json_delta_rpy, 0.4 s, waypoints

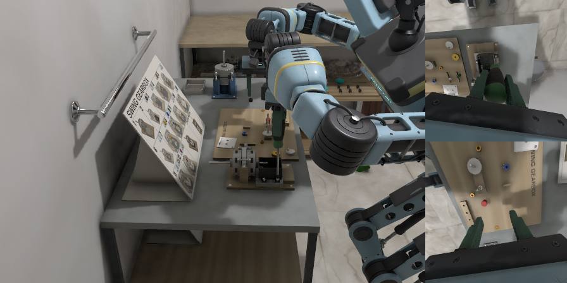R 482 -269 126, 0 0 -100, 100 -6 0, 52. L 459 94 190, -1 0 -100, 35 94 0, 33. Base. Camera 596 1053 721, 3 -86 -51, -100 -2 -3

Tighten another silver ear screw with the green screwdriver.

{"right": {"position": {"x": 0.2, "y": 0.1, "z": 0.2}}, "left": {"position": {"x": 0.7, "y": 0.8, "z": 5.8}, "rotation": {"roll": 0.2, "pitch": -0.7, "yaw": 24.3}, "grip": 0.00}, "base": {"forward": -0.2, "left": 0.0, "turn_left": 0.0}}
